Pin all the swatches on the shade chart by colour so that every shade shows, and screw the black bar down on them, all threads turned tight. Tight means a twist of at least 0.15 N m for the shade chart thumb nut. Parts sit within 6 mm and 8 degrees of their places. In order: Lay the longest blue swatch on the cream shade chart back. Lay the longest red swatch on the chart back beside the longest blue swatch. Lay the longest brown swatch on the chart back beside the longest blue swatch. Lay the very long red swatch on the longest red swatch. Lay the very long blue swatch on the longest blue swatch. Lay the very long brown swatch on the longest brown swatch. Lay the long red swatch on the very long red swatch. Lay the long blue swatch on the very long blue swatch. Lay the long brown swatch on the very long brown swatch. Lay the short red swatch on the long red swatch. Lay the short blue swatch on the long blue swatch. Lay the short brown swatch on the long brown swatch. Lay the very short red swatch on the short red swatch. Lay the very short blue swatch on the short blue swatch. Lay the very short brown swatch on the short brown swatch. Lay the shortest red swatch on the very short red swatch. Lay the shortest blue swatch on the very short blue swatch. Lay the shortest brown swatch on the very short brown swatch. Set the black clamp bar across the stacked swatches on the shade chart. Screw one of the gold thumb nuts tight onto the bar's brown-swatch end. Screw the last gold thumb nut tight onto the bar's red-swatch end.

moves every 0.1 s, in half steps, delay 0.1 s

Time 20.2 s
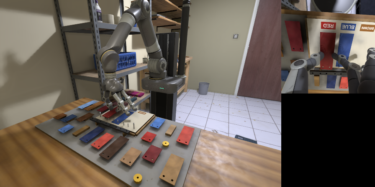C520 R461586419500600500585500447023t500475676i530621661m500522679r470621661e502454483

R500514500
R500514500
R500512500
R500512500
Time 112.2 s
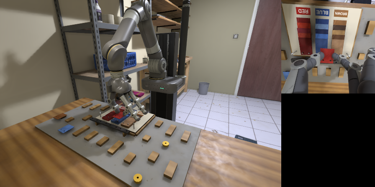C520 R472580400501600502585500447024t500476676i530621660m500523678r470618663e503457475

R430508554i500501499
R443512542i500499501
R466516526502500501500
R485518513
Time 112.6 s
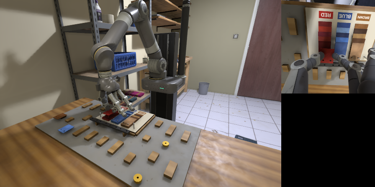C520 R458582411502600503585500447024t500475676i530621660m500522678r470618663e498457479

R497512503
hold
R500500500
hold
R500502500
R500504500
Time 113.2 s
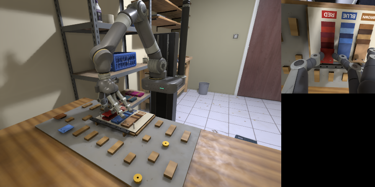C520 R457585412502600503585500447024t500476676i530620661m500523678r470618663e497458479

R499508502
R501510503
R501510503
R500510500
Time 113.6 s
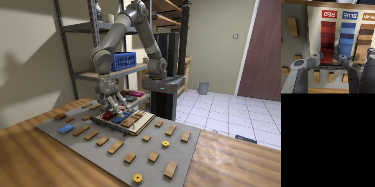C520 R457586412502600503585500447024t500476676i530620661m500523678r470618663e496458478

R499510497
hold
R500502500
hold
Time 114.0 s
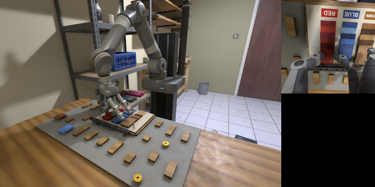C520 R457588412502600503585500447024t500476676i530620661m500522678r470618663e496459477

hold
hold
R500498500t500501500m500499500r500505496
R500496500t500498500i500502498m500502500
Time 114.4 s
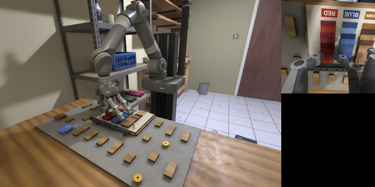C520 R457588412502600503585500447024t500476676i530620661m500522678r470618663e496459477

R500494500t500495500i500504497m500504500r500505496
R500492500t500494500i500504496m500505500r500504496
R500480500
R493468497
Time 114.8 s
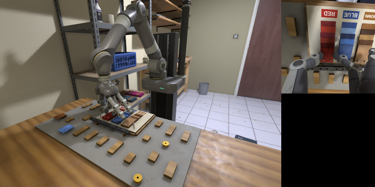C520 R457587412502600503585500447030t500472676i530623658m500526678r470623659e496459478

R466464487t500499500i500501499
R439468475
R421480466500500500500
R414490463497500501500
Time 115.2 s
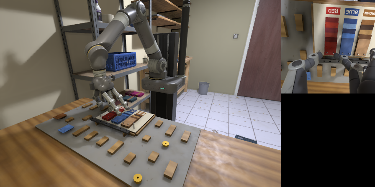C520 R450580409502600503585500447035t500470676i530624657m500528678r470624657e495459478

R409498463
R409500463
R410502461498500504500
R413506460497500503500
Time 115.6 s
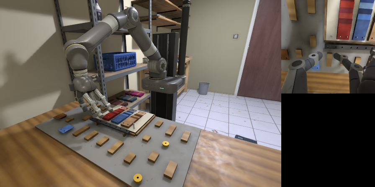C520 R430578401502600502585500447035t500470676i530625657m500528678r470624657e484469471

R415516464497500503500
R422528469
R446538478
R471544487
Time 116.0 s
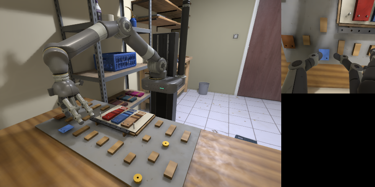C520 R412582393501600501585500447035t500470676i530625657m500528678r470624657e473482463

R488536492
R497526497
hold
hold
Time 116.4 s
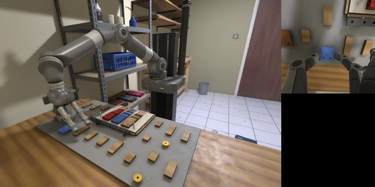C520 R408590391501600501585500447035t500470676i530625657m500528678r470624657e469489460

hold
hold
R500508500
R500514500t500504500m500496500
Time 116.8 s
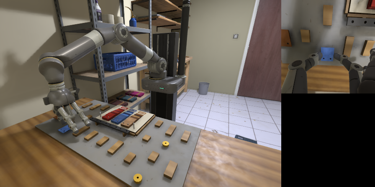C520 R408590391500600500585500447035t500470676i530625657m500528678r470624657e469488461

R500514500t500505500m500495500
R502508501t500505500m500495500
R502504501t500505500m500495500
R500502500t500505500m500495500
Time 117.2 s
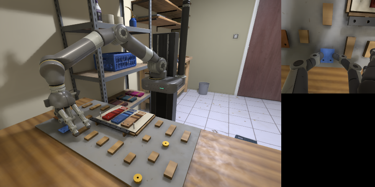C520 R408593391500600501585500447025t500474676i530625657m500523678r470624657e469489460

Rt500505500m500495500
Rt500501499i500499501m500498499r500499501
R500496500i500498502r500498502
R500490500t500500499i500497503r500497503
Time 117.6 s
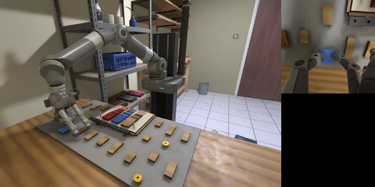C520 R408593391500600501585500447022t500476676i530624657m500522679r470624657e469489460

R502474501i500497503
R510462502
R537452506
R567452513
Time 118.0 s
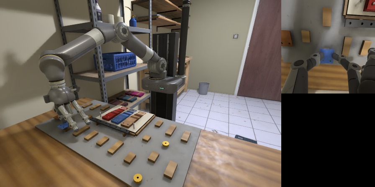C520 R409587391500600500585500447023t500475676i530621660m500522678r470622660e470487461

R590464519
R600482521503500499500
R604494518
R604500518503500497500
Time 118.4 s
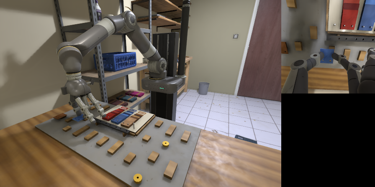C520 R429580395500600501585501447023t500475676i530621660m500522678r470621660e481472467

R605500519
R605500519
R603500520503500497500
R598502520
